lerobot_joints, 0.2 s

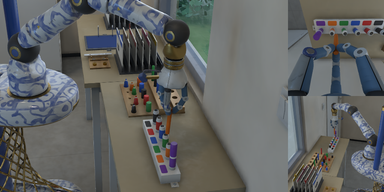R joints 8 45 -15 59 11 78 -104, 617 -160 204, -2 0 -100, 13 99 0, 7, tips 0 -11 146, 9 5 146, -12 7 146. Torso joints 509. Base. Camera 758 -1243 867, -18 85 -49, 98 22 3
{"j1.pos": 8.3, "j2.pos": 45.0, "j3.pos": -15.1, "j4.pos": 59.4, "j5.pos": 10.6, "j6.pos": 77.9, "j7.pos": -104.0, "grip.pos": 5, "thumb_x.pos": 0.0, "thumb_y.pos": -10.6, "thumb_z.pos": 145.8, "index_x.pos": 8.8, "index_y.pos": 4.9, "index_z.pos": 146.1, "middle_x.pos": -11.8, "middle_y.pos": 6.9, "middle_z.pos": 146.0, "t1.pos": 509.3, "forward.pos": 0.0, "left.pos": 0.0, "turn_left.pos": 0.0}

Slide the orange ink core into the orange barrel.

{"j1.pos": 9.8, "j2.pos": 46.9, "j3.pos": -14.9, "j4.pos": 58.7, "j5.pos": 10.7, "j6.pos": 76.4, "j7.pos": -105.3, "grip.pos": 0, "thumb_x.pos": 0.0, "thumb_y.pos": 0.8, "thumb_z.pos": 139.4, "index_x.pos": -6.0, "index_y.pos": -3.1, "index_z.pos": 136.3, "middle_x.pos": 3.4, "middle_y.pos": -2.5, "middle_z.pos": 136.3, "t1.pos": 509.3, "forward.pos": -0.2, "left.pos": -0.1, "turn_left.pos": 0.0}
